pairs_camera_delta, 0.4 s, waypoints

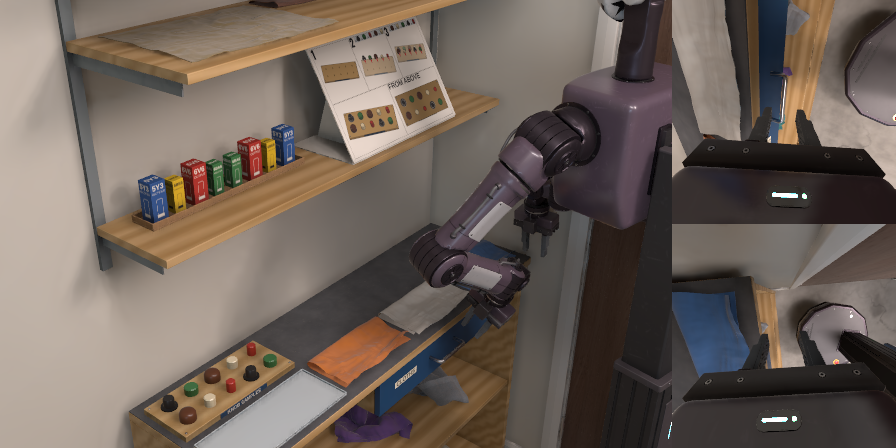R 546 69 2192, 9 84 53, 77 28 -58, 43. L 343 258 1996, -32 67 67, 69 65 -32, 34. Base. Camera 1966, -1 -89 -45

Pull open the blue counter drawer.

R: position x=+0 y=+0 z=+0 rotation rx=+0.0 ry=+0.0 rz=+0.1 | L: position x=-24 y=+46 z=+29 rotation rx=+3.3 ry=-1.9 rz=+3.9 | base forward=+0 left=+0 turn_left=+0.0
